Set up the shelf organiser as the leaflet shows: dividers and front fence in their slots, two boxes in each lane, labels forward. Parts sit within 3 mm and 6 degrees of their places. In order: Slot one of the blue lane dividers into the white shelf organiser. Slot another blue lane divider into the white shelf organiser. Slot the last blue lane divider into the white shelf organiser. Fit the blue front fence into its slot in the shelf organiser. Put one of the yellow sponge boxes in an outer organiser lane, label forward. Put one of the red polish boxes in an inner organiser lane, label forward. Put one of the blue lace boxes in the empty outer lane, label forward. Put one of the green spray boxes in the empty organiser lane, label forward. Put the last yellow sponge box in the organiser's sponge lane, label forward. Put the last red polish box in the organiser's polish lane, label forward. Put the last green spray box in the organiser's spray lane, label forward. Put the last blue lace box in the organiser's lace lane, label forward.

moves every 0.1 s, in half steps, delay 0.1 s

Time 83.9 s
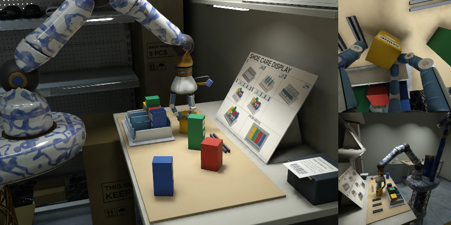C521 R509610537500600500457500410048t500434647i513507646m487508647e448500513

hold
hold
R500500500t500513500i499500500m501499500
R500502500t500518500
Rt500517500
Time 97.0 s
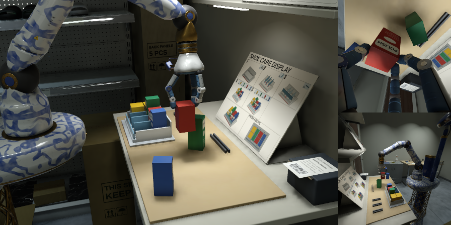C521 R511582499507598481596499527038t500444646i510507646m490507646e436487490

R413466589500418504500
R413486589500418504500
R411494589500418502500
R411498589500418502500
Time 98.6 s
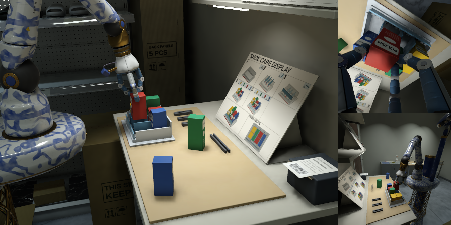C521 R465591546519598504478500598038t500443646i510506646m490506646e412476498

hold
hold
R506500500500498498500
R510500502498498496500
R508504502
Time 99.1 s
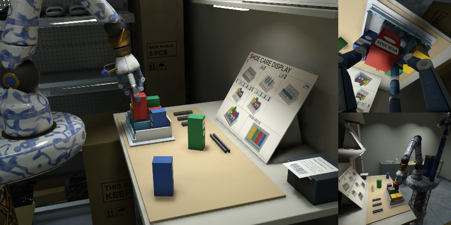C521 R465591546520598504477500597038t500443646i510506646m490506646e412476498

R502508500
R500514500
R502522500
R502534500
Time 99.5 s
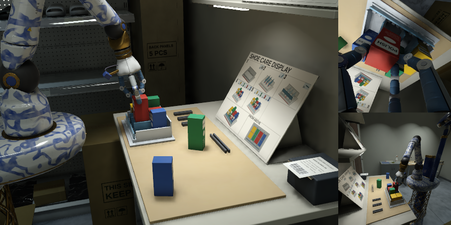C521 R466594546521598504477501597038t500443646i510506646m490506646e414477499

R502542500
R500542500
R500538500
R500530502
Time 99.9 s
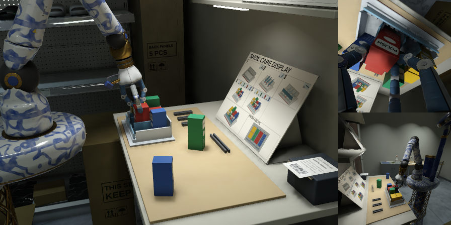C521 R466602547520598504477501597038t500443646i510506646m490506646e421479501

R500522502
R500514500
R498508498
hold
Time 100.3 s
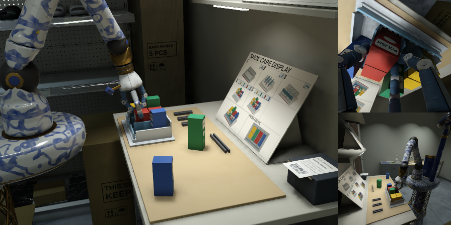C521 R466607547520598504477501597038t500443646i510506646m490506646e425481503

R500500500
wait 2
Rt500496500i501501500m499501500
hold
Rt500496500
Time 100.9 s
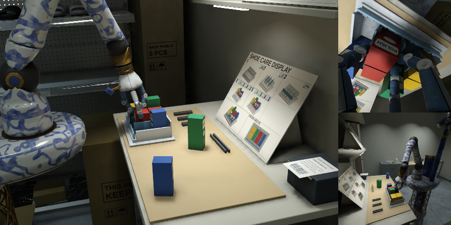C521 R466607547521598504477501597039t500442646i510506646m490506646e425481503

Rt500496500i502500500m498500500
Rt500496500i502500500
hold
Rt500497500i502501500m498500500
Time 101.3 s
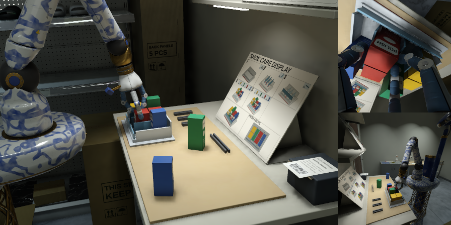C521 R466607547521598504477501597046t500435646i512507645m488507646e425481503

R500500500i501501500
Rt500499500
Rm498501500
hold
Rm499501500
Rm499502501
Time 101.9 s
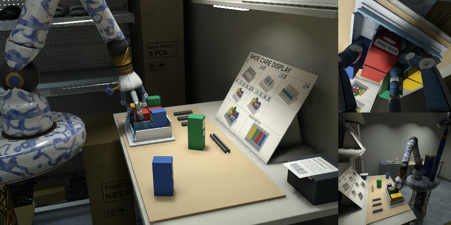C521 R466607547521598504477501597048t500434646i513508645m486508645e425481503

Rm500501500
R500494504
R498488506m500499500
R498478506
R500466502
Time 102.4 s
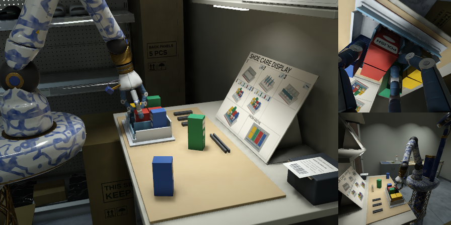C521 R466606547521598504477501597049t500434646i513508646m486509645e424481503

R510442494500502502500
R522424486502506504500t500501500
R544430472502514506500m501500500
R566446458502520508500t500502500
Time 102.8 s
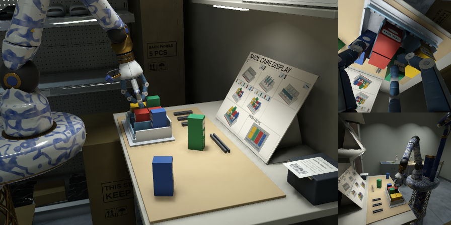C521 R469592546519598504481500598048t500435646i513508646m486508646e416477497

R586470445502524510500m501499500
R598490439502528512500
R602500437502530512500
R602500437500530510500
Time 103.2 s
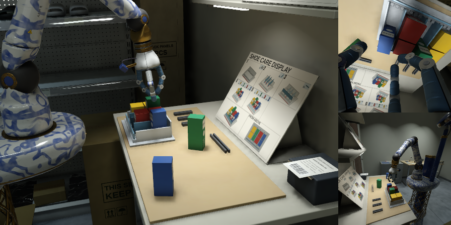C521 R485587536513599503496498600047t500436646i513508646m487507646e423480493

R600500437500530510500
R598504437500530510500e572550475
R592518441498528510500e572556477
R580530449498524508500
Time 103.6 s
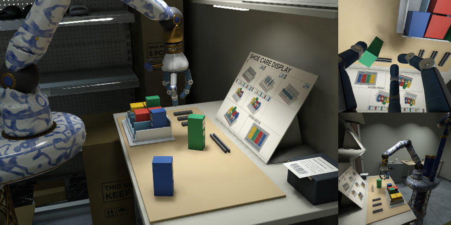C521 R506587523504600502519498598047t500436646i513508646m487507646e438489488

R558534466498516504500
R536528480498510502500
R516516490
R504504498500502498500
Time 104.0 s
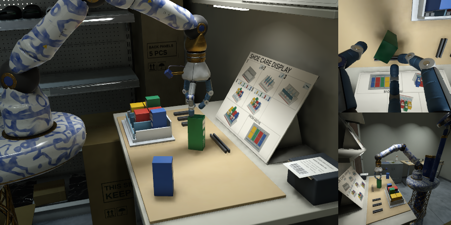C521 R519594515499600500531500595047t500436646i513508646m487507646e450499486

R500500500
hold
R500502500
R500510502
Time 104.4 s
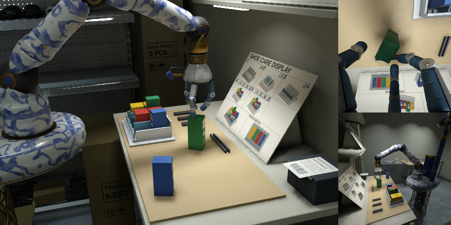C521 R520594514500600500532500595047t500436646i513508646m487507646e450500486

R500520502
R502530502
R502534500
R500524496
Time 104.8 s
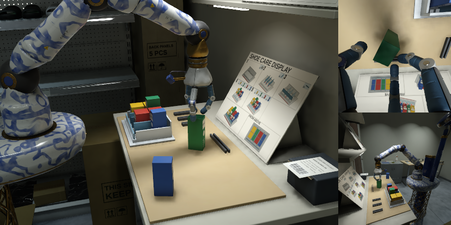C521 R520598515500600500532500595047t500436646i513508646m487507646e452501486

R496510494
hold
hold
R500500498
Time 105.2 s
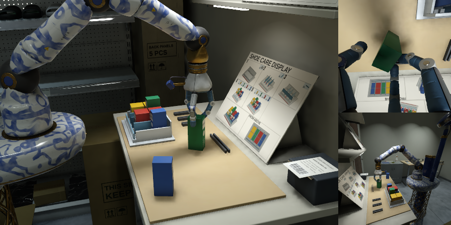C521 R519601514500600500532500595047t500436646i513508646m487507646e453502486

hold
Ri499499500
hold
hold
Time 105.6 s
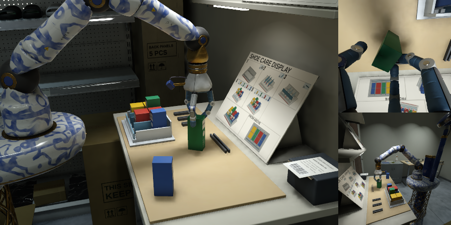C521 R519601514500600500532500595046t500436646i513507646m487507646e452502486

R500500500t500511500i499500501m501500501
R500502500t500517500
Rt500516500i500500501
Rt500512500
Rt500512500
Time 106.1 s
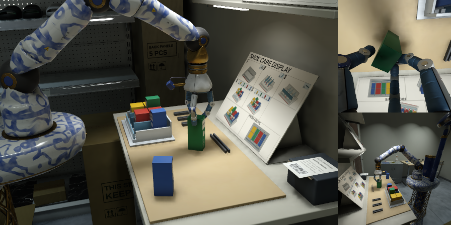C521 R520602514500600500532500595035t500453647i512507647m488507647e453502486

Rt500512500
Rt500501500i498499499m502499499
Rt500501499i494495497m506495497
R500498500502502500500
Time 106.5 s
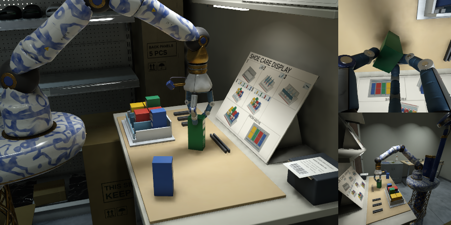C521 R520602513500600500532500595031t500459647i512509647m488508647e453502486

R498484502500504500500t500505499
R494464504500508500500i498497499m502497499
R480438514500524500500
R466416522500544500500t500505499
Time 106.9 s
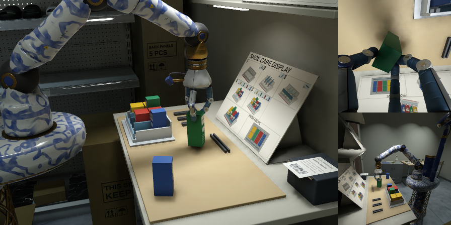C521 R519597514500600501537499593027t500458647i509506646m491506646e451501486

R450406532500564500500
R440406538500578502500
R436406540500586502500
R436410540500586500500i500497499m501496499
